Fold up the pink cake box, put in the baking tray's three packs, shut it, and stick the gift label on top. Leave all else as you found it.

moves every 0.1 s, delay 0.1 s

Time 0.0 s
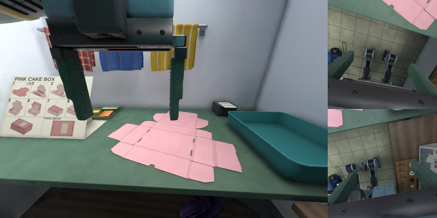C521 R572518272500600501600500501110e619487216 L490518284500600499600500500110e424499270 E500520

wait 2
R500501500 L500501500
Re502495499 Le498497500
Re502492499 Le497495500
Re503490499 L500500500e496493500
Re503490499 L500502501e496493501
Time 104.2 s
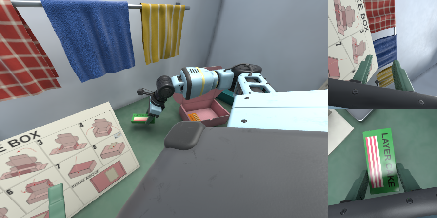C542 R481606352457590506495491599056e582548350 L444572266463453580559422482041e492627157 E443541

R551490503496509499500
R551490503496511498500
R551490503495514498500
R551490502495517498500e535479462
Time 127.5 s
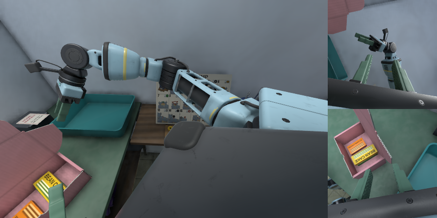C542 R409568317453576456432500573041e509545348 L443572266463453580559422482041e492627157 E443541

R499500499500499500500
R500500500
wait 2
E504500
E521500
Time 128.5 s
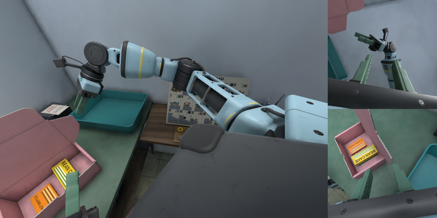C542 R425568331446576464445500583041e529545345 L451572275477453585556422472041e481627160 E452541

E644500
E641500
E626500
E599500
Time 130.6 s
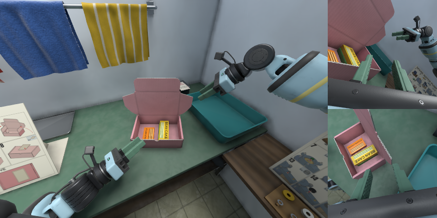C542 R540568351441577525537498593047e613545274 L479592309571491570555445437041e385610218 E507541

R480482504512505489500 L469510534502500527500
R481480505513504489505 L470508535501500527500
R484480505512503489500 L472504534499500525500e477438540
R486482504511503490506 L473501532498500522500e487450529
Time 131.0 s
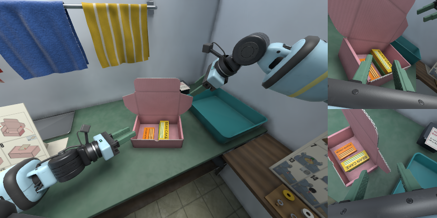C542 R532560352456579542541476588058e610537276 L466596323570518569571473435041e366584239 E507541

R485483503511502490500 L475499529498501520500e493461522
R485483503510501490500 L477497528498501518500e496470517
R485485503509501490506 L477495527497501517500e499476515
R483487503508500489500 L478491526495503517500e502481516
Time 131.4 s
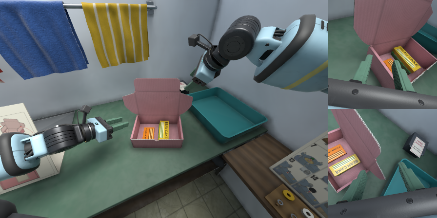C542 R526553354469577555538457582070e604529278 L455596336562540568576492435041e362566249 E507541

R482490503507499488500 L480488525494505516500
R480490502505498488505 L482482524493507516500
R477493501504497486500e469481507 L485476523492511517500
R474497501502495485504 L492468519491516517500
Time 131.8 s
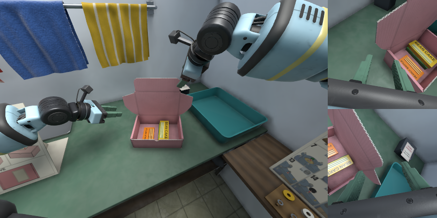C542 R518548355481576562527443578075e594523281 L446590347555560558570504429041e364560256 E507541

R473499500499494485500 L500463514490520515500
R473501499497495485504 L506464510491522510500
R473502499496494485500 L509469509492522504500
R479502499497495488500 L507479507494516500500
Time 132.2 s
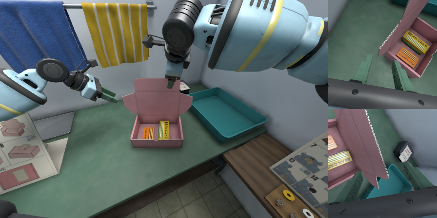C542 R506548354494580560507441580083e578517284 L446575353557576531545503411041e373556272 E507541

R490501500 L503490504498508499500
L501498501500502500500
R501499499500500500500
hold
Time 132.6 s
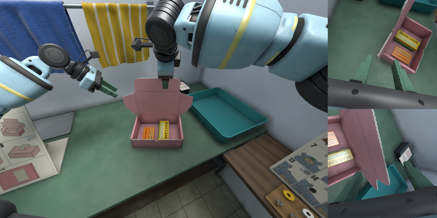C542 R502549354499581558500442581083e569516285 L448571354561576522534500406041e379555279 E507541

hold
hold
R500511507500500500496
R500522513500500500492
R499528516
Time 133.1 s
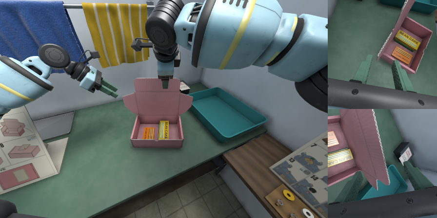C542 R502550355499581558500442581082e569516285 L448571354560576522535500406041e379555279 E507541

R499526516500500500496e494512504
R499526515
R499525513500500499478
R500520508
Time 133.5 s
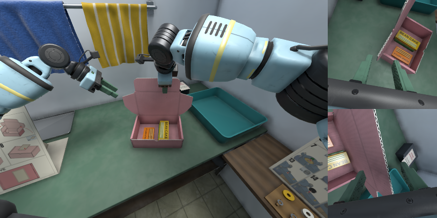C542 R502562362499582558500442582071e566523287 L448571354560576522535500406041e379555279 E507541

R500512502501500500500
R500505499508500500500
R500500497515500500500
R500499494518500500496
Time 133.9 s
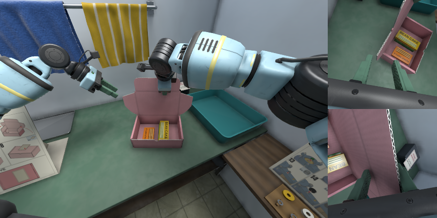C542 R501568364500579561500439579050e566526288 L448571354560576522535500406041e379555279 E507541

R500499492519500500500e514494497
R500500494519500500500
R500500496519500500494
R500501497519500500500
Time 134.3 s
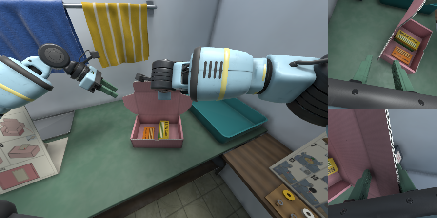C542 R501566361500560580500420560048e572524287 L448571354560576522535500406041e378555279 E507541

R500502498519500500497
R500503498519500499500
R500504498518500499496e497507502
R500504497518500500500
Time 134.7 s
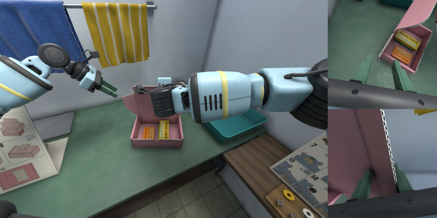C542 R502566359500535594500406535042e573526288 L448570354560576522535500406041e379555279 E507541

R500505497519500500491
R500506498519500500500
R500506498519500499490
R500507497519500499500
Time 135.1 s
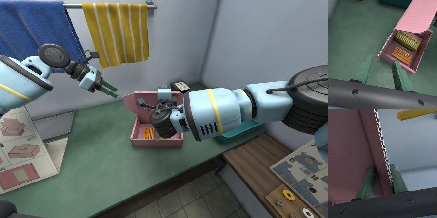C542 R502567358500508600501400508031e571531289 L448571354560576522535500406041e379555279 E507541

R499507497518500500491e486518503
R499506499515500500500e488514502
R499505500510500500500e491509501
R500504500505500500500e495507501
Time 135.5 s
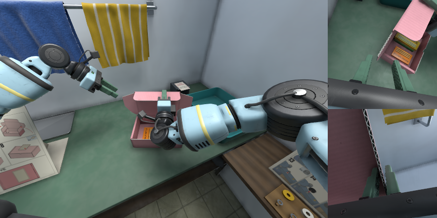C542 R501569357500483599500401483013e566538290 L448571354560576522535500406041e378555279 E507541

hold
hold
hold
hold
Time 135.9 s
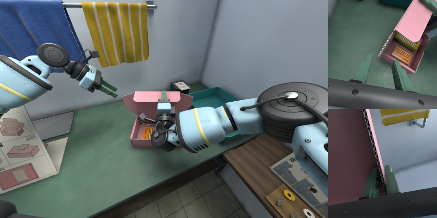C542 R501569357499479598500402479013e565539290 L448570354560576522535500406041e378554279 E507541

R501496503487501500520
R501492505474501500536e518474496
R501490503469500500500e519468495
R501493500469500500521e515471493 Le500498500
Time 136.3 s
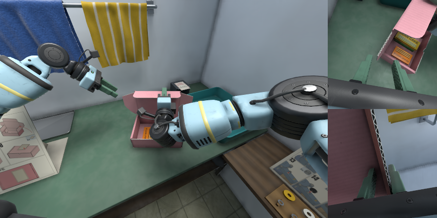C542 R502568358500498600500400498033e569534290 L448571354560576522535500406041e379555279 E507541

R500491491472500500500e512474493
R500488480476500501500e511478493
R501484471481499502500e512478492
R506485469484499504497
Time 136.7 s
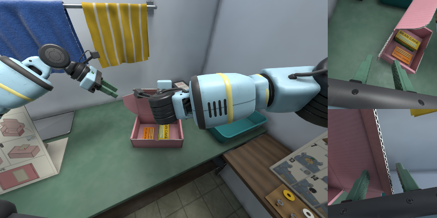C542 R502564354500538592500408538054e575523287 L448571354560576522535500406041e379554279 E507541

R516493480483499509500
R526503495479500514495
R533510507477499518500
R535513511477499521497
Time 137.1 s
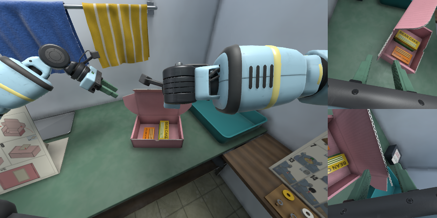C542 R508561345492561579510422562049e587520283 L448571354560576522535500406041e379555279 E507541

R535513512477499522500
R534512512476499522500
R534511512476498521500
R534511512477498521496
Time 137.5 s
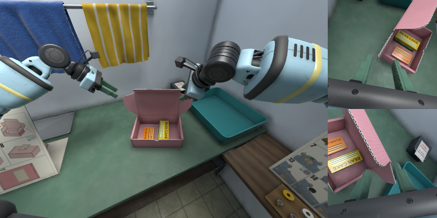C542 R522565350468578554528454584046e604531279 L448571354560576522535500406041e378555279 E507541

R534510512477499521500
R532508510478499520500
R519504506487499513500
R506501502496499505500
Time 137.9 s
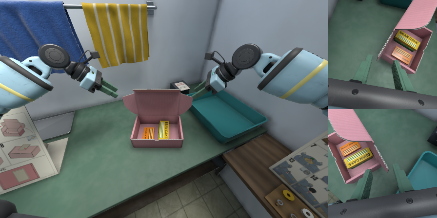C542 R537569355443578525534495594042e608542277 L448571354560576522535500406041e378555279 E507541

R499500499
hold
R499502500500500499497 L501502500
R493509504499500499500e494500503 L507509503
